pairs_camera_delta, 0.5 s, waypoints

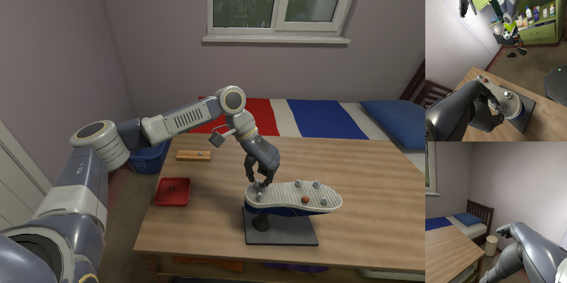R 565 216 149, 15 23 96, 87 -49 -2, 96, tips 15 -12 123, 21 106 124, 4 106 125, -13 107 122, -28 104 102. L 125 110 555, 0 77 63, -85 -34 40, 8, tips 15 -30 125, 16 -62 126, 7 -45 64, -10 -43 57, -22 -42 52. Base. Head 22 39. Camera 636, 0 -77 -63

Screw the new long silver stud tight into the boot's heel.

R: position x=-1 y=+0 z=-1 rotation rx=+0.0 ry=+0.1 rz=-0.1 | L: position x=-1 y=+1 z=+1 rotation rx=+0.1 ry=-39.9 rz=-32.9 grip=+5 thumb thumb_x=+0 thumb_y=+4 thumb_z=+0 index index_x=-1 index_y=-5 index_z=-1 middle middle_x=+0 middle_y=+4 middle_z=+7 ring ring_x=+0 ring_y=+3 ring_z=+6 little little_x=+1 little_y=+2 little_z=+6 | base forward=+0 left=+0 turn_left=+0.0
